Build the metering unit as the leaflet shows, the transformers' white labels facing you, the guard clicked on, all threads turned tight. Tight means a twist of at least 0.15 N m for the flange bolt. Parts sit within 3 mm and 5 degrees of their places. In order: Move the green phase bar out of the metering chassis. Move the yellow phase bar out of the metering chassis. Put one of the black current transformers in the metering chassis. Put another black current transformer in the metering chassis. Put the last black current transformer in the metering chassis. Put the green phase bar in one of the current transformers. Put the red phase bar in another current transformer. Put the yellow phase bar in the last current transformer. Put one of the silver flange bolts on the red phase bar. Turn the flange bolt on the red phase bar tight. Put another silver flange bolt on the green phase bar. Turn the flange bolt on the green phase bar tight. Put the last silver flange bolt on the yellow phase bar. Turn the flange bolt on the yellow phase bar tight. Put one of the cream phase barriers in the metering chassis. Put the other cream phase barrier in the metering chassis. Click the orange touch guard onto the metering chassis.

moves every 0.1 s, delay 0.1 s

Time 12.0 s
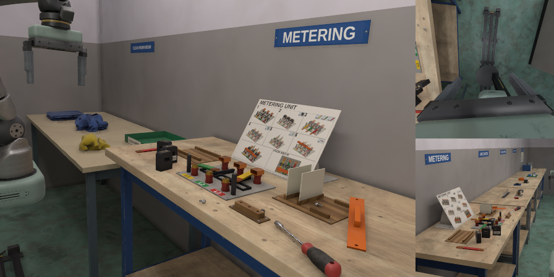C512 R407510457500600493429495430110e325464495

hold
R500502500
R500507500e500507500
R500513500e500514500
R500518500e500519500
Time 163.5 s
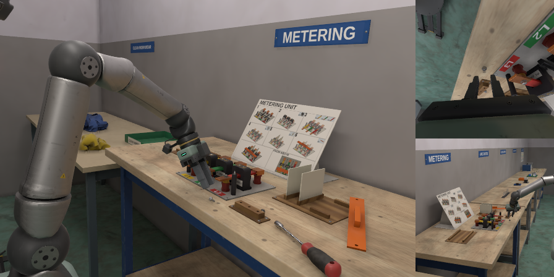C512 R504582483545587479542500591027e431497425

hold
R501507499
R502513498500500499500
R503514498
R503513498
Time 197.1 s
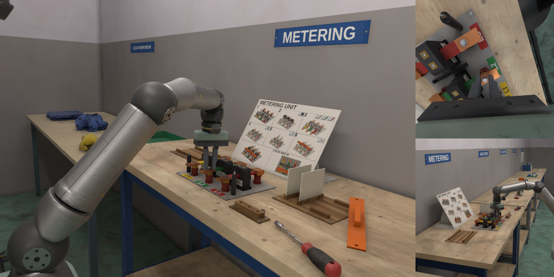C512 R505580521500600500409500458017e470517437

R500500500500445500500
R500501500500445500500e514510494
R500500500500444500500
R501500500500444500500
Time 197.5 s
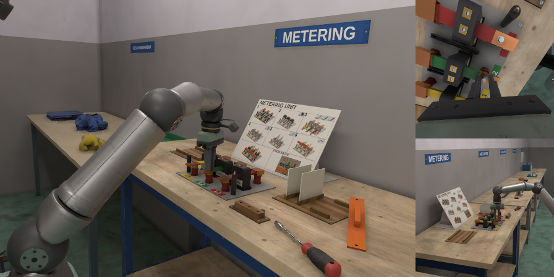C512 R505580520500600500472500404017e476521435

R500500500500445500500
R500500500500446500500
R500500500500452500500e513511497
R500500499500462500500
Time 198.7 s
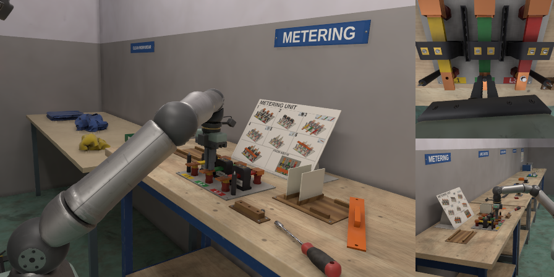C512 R505580521500600500565500424009e483527433

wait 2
R500500499500515500500
R500500499500532500500
R500500499500544500500
R500500499499551500500
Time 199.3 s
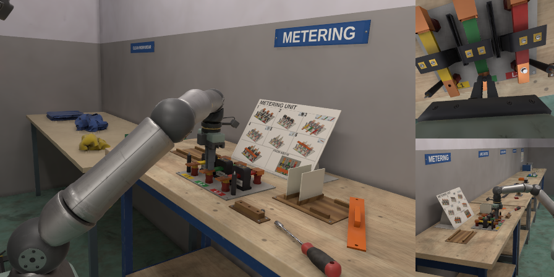C512 R505580521500600501529501404009e480524433

R500500499499555500500e489492504
R500500499499556500500
R500500499500555500500
R500500499500555500500
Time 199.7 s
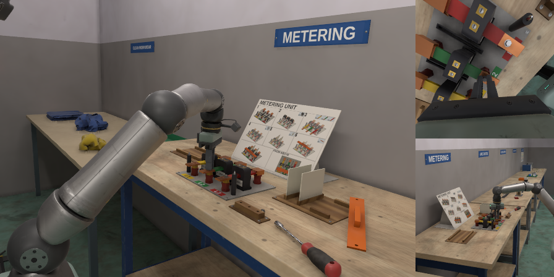C512 R505580521500600500458500409009e476521435

R500500499499555500500
R500500499499555500500
R500500499499556500500e490494505
R500500499500556500500
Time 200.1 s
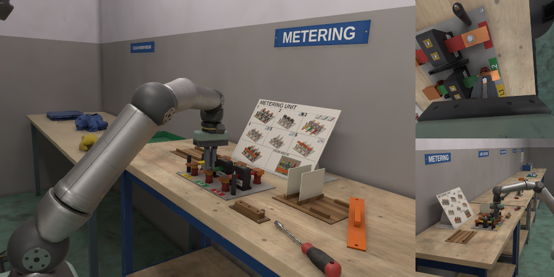C512 R505580521500600500404500470009e470517437

R500500499500555500500
R500500499500555501500
R500500499500556501500
R500500499499556500500
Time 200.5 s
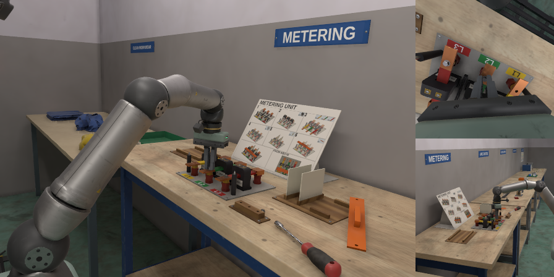C512 R505580521500600501420500560009e464514440

R500500499499555500500e492498505
R500500499500554500500
R500500499500548500500
R500500499500540500500
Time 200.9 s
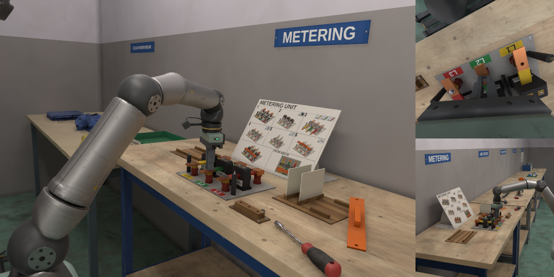C512 R505580521500600500479500598009e461513442

R500500499500535500500
R500500499500533500500
R500500499500532500500
R500500500500532500500
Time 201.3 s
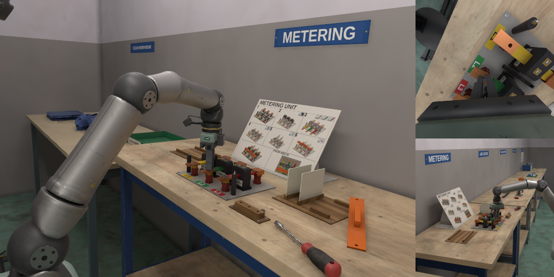C512 R505580521500600501537499593009e457512444

R500500500499531500500
R500500500500528501500
R500500500501517500500
hold
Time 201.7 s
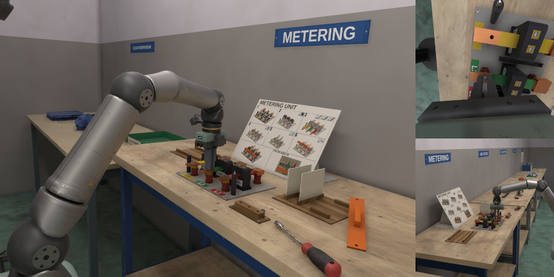C512 R505580521500600500567500574010e456512445

hold
R500500500500500500510
R500500500500500500508
hold
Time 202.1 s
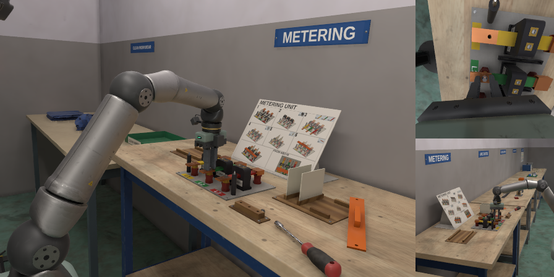C512 R505580520500600500569500573020e455512445

hold
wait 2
R499492500
R501483498500501500500
R506477489501504501500
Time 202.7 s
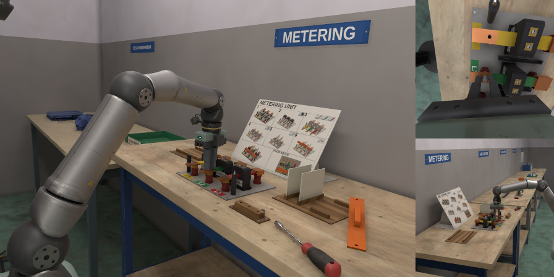C512 R505578520500600500569500573018e455511445

R513476479502509502500
R519475469504516504500
R523478463505522505506
R525485458507526504500e499489472
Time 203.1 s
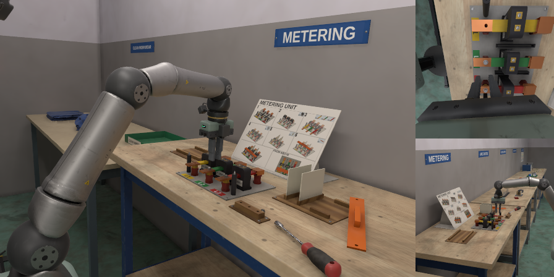C512 R512567510497600505581500558018e454508437

R526492458508528504500
R527497456509530503500
R528501458510531502500
R528506458510532501500
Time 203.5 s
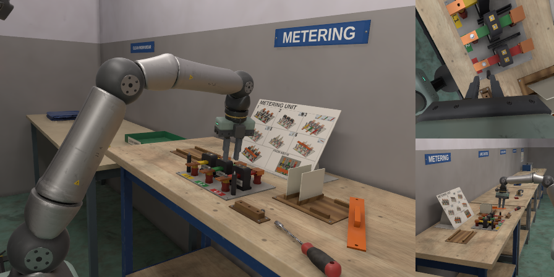C512 R523564491497598520598499518024e451503425

R529513459510532500500
R527520461509529499500
R525526464508526498500
R520527471506520498500
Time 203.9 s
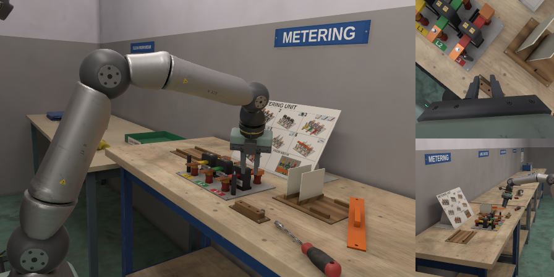C512 R534569475508594532597500476024e448501420

R515524477504514498500
R511519485502509498500
R507513490501505499500
R503506495501503500500
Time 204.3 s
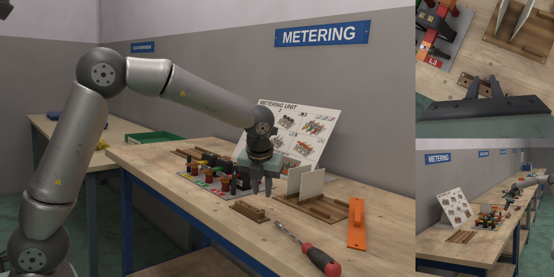C512 R541580465518592536589500454024e448501417

R501502498500501500500
hold
hold
R500508502502499499500
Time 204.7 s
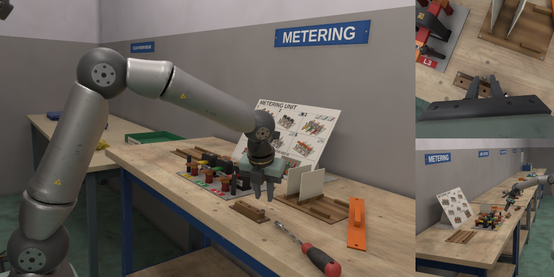C512 R542581463520591536588500452024e448501417

R501516504504498498500
R501517503
R500514503501499499500
R500511503
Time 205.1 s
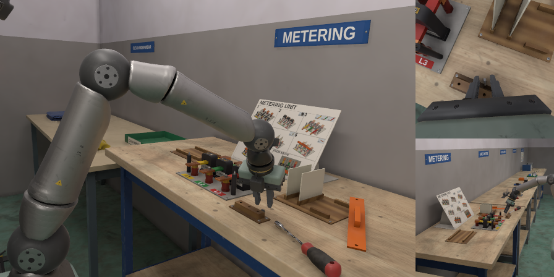C512 R543587464520590539588500453024e450501416

R501510502
hold
hold
R500500500500500500476
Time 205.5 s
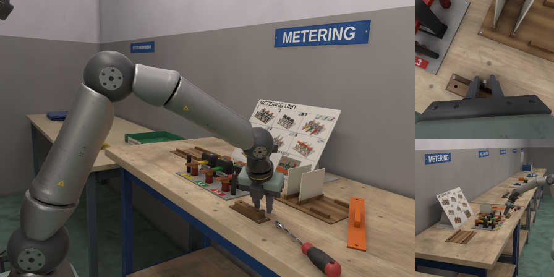C512 R543591465521590539589500454024e451502417

hold
hold
hold
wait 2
R500490500
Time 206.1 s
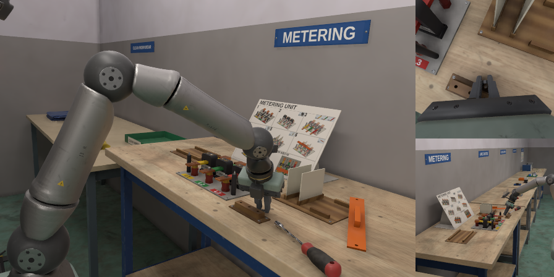C512 R543591465521590539589500454013e451502417

R498480501501498500500
R486474508503491499500
R474474515505481498500
R462480520508470498500
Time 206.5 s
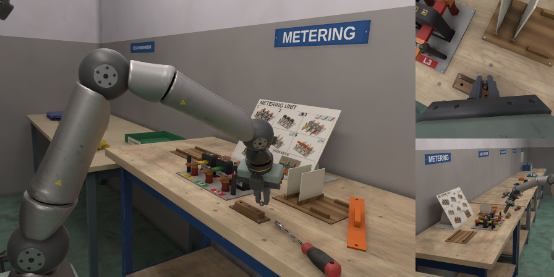C512 R540584467519589543591500459013e448501416

R456490523511462499500
R455499523513459500500
R457505521512459502500
R462513518511463503500e526510498
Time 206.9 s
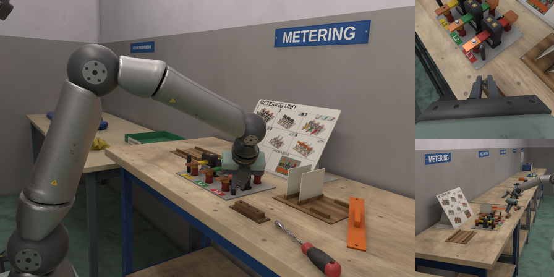C512 R520578477489579560598500519013e448500414

R467518514509469504500e528511499
R476517509506478503500
R485513506503488502500
R492508503501495501500
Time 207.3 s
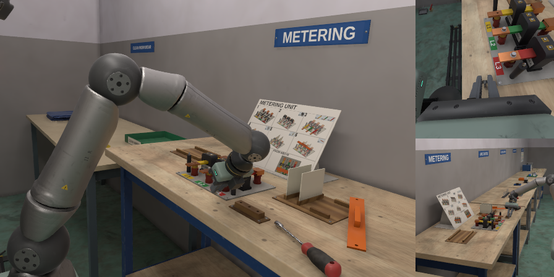C512 R507585483461571559583499556012e457504414

hold
hold
hold
R500503500500500501500
R500507499
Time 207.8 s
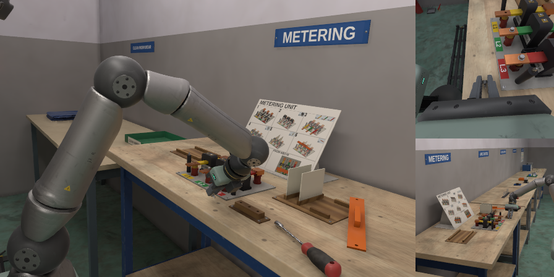C512 R506587483459571558581499558012e458504414

R500508499
R500506500
R501504500
R500502500
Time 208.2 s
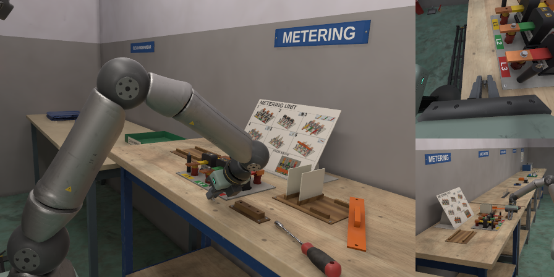C512 R506589483459570558581500558012e459505414

hold
hold
hold
R500500500500500500510
hold
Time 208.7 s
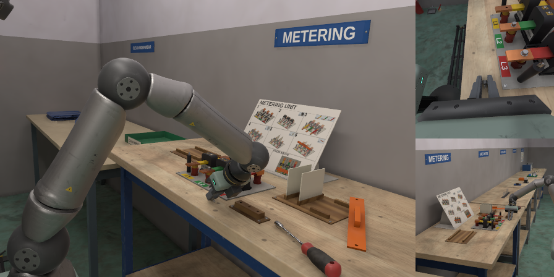C512 R506590483459570558581500558012e459505414

hold
hold
hold
hold
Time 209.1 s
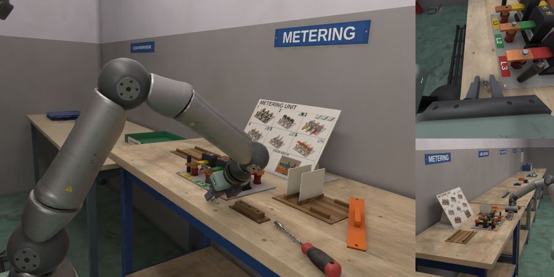C512 R506590483459570558581500558022e459505414

hold
hold
R502493498
R504486496498500499500
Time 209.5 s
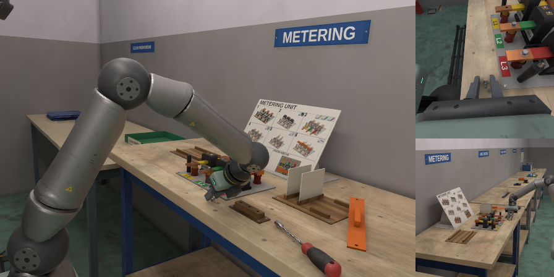C512 R506589483459570558581500558022e459505414

R503485496491501494500
R501489500482502488500
R499495502471503481500
R500500501464503476500
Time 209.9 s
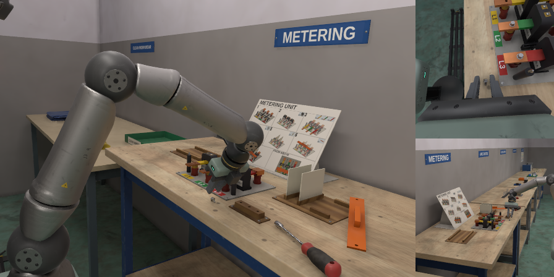C512 R507584482470585543583501556022e452502416

R500499501462504474500
R502498500462504475504
R501496501466503479500
R500496501472503483500
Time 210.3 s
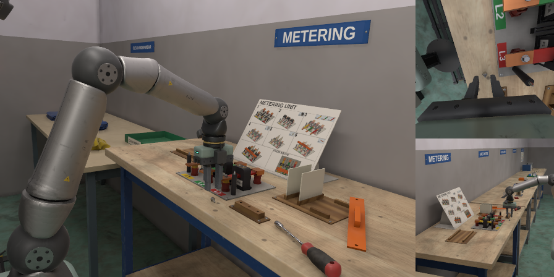C512 R507583482509598484586501551026e443501428

R499496501479503487500
R499497503486502492500
R499499501493500496500
hold
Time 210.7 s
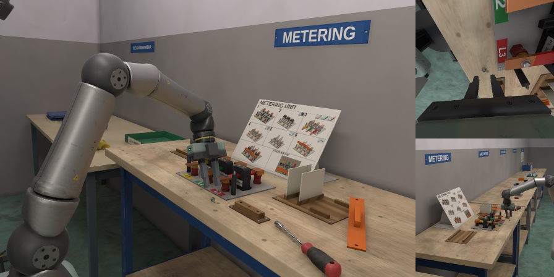C512 R507582483521590462587500549026e444503435

R500500499500500500500
hold
hold
hold
R500509499497500499500
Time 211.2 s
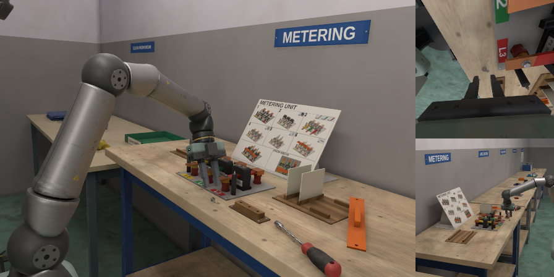C512 R507582483521590462587500549026e444503435

R501517497494500497500
R502518497494500497500
R501514497
R501512498
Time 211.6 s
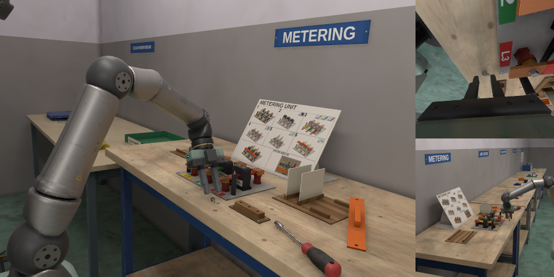C512 R507588482524587456587500549026e446504438

R500510498e505502500
R500506499e504502499
Re502501500
hold
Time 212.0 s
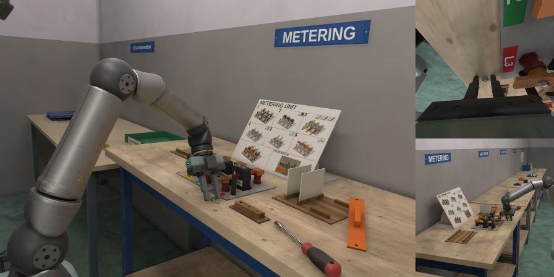C512 R508592481524586456587501549026e447505438

R500500500500500500474
hold
hold
hold
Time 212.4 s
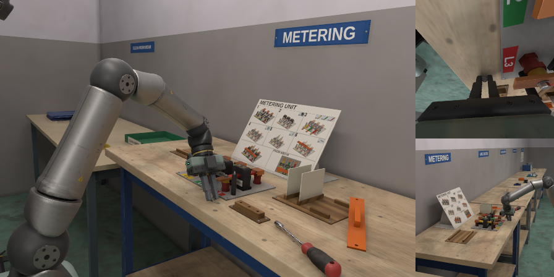C512 R508592481524586456587501549013e447505438

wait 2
R500490500
R500479502501501500500
R496471512506504503500
R492469524512507507500
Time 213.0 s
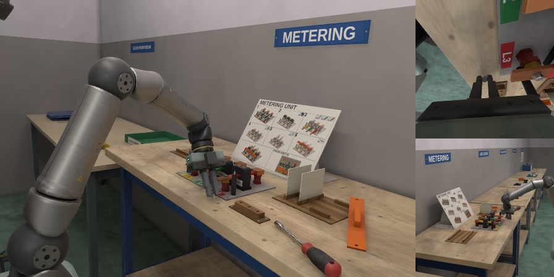C512 R508587482524587456588500548013e446504437

R487471537523511510500
R484475548532515513500
R483483555537517513500
R484493558539518511500
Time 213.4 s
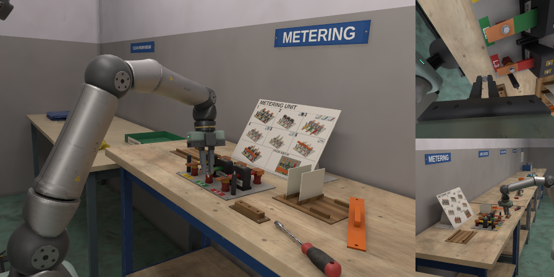C512 R501573500503600491595500530013e445503433

R484499559540518508500
R486501560540517505500
R488504555534515502500
R491507546527513501500
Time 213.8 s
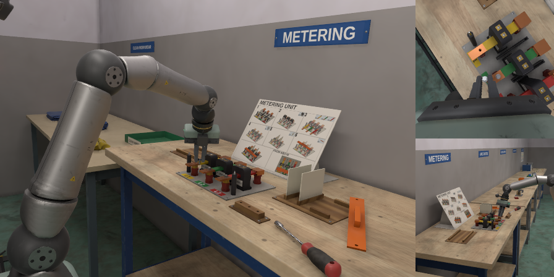C512 R495573526498588548600500505013e442500429

R493508533518509500500
R496507520511505499500
R498504510
R499502503501501500500
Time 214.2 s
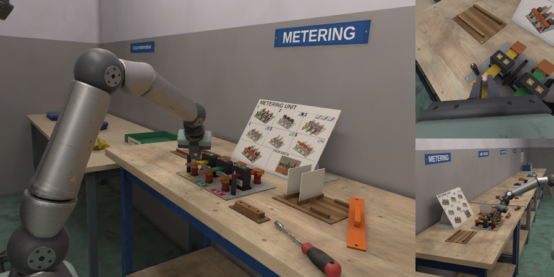C512 R492575539504574567600500493013e443501429

hold
hold
R501502499496500500500
R501503499492500499500
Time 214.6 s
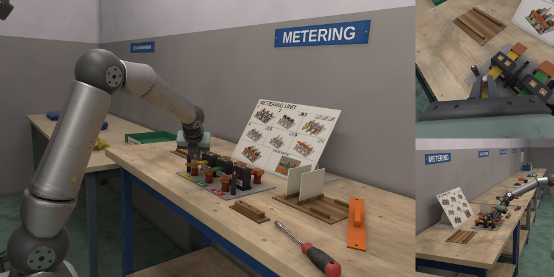C512 R492576539505574567600500493013e442501430

R500504500494500499500
R500503500
R500504499
R500505500
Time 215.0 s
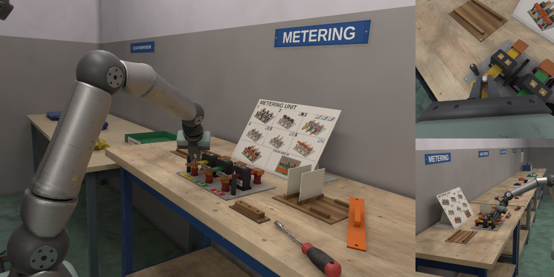C512 R492577539505579561600499493013e442501431

R500503500
R500502500
hold
hold
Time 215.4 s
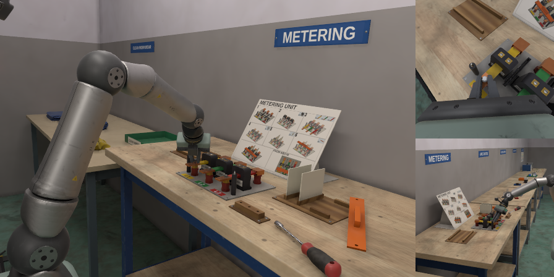C512 R492578539505579561600499493013e443501432

hold
R500500500500500500510
hold
hold
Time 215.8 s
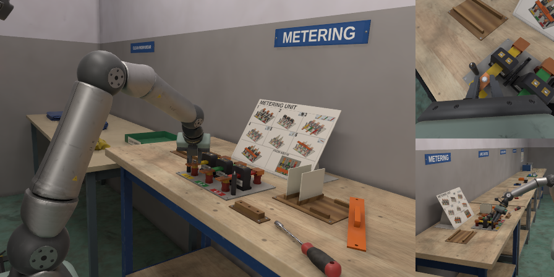C512 R492578539505579561600499493023e443501432

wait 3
R500491497
R499483494500498500500
R497484494498486500500e509501495
R496491497496471500500
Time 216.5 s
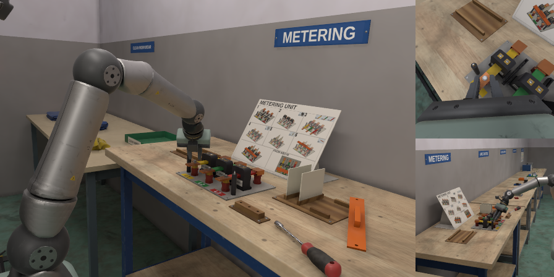C512 R492574537503579561600498497023e441501430

R496496499494459499500
R493499500494452498497
R494502499494449497500
R496502497495448496500
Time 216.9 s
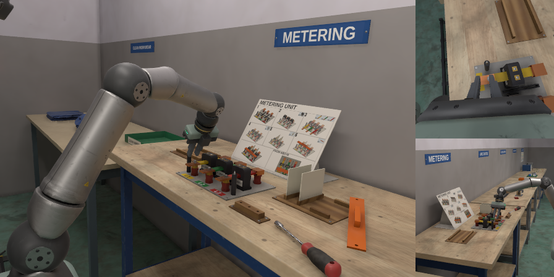C512 R490572537470584545582498558020e455507434

R497501497496448495500
R498501496496449494500
R499502496498449494500
R501501497499448493500
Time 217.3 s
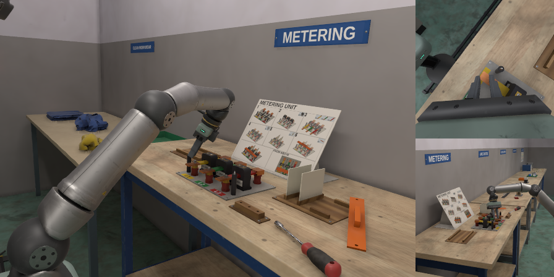C512 R489573535456590504506499600020e470526454

R503501497501448493500
R502501498502448493500
R503501499503448494500
R503500501504448495500
